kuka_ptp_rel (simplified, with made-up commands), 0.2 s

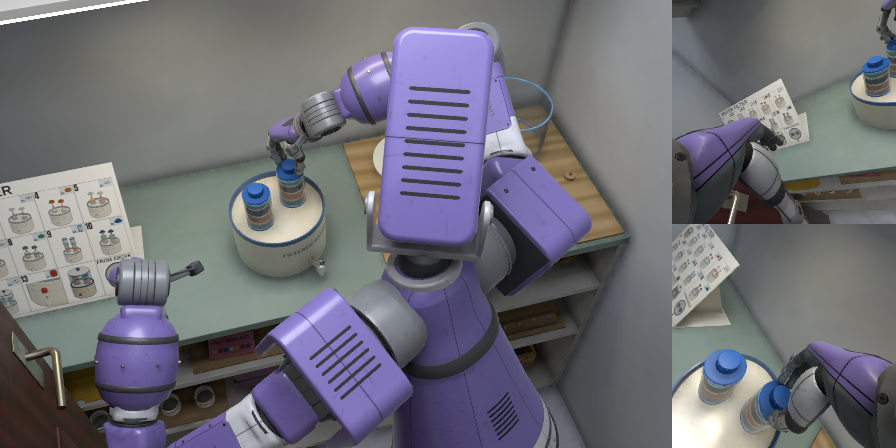R joints 126 42 -121 106 61 -53 75, 545 -148 237, -1 -1 -100, 100 5 -1, 39, tips 15 20 124, 23 74 125, 7 74 125, -10 40 66. L joints 42 55 -8 131 52 -96 33, 426 266 281, 0 1 -100, -100 10 0, 96, tips 15 13 123, 21 -106 124, 4 -106 125, -13 -107 122. Torso joints 496. Base. Camera -299 445 1307, 48 -40 -78, -67 -74 -3

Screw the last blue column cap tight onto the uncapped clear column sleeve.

R: PTP_REL {A1 2.04, A2 1.89, A3 -2.95, A4 -3.22, A5 13.23, A6 12.25, A7 -27.41}
R: GRIP(36.4)
R: SET_thumb({thumb_x -0.1, thumb_y 2.1, thumb_z 0.0})
R: SET_index({index_x 0.0, index_y -1.2, index_z 0.1})
R: SET_middle({middle_x 0.0, middle_y -3.1, middle_z 0.0})
L: PTP_REL {A1 0.22, A2 0.05, A3 0.12, A4 0.06, A5 0.17, A6 -0.13, A7 0.02}
SET_torso({t1 -0.9})
